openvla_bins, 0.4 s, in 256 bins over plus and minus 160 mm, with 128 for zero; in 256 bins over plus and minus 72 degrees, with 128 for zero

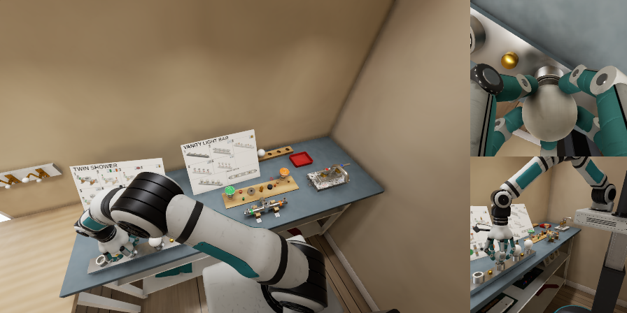R -460 387 760, 0 70 72, 100 4 -4, 45, tips 0 -30 145, 29 -10 146, 18 24 145, -18 25 146, -29 -9 146. Base. Camera 910, 0 -69 -72

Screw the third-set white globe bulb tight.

129 127 128 129 127 127 50 128 123 130 137 124 133 133 134 131 122 136 132 119 124 131 128 128 128
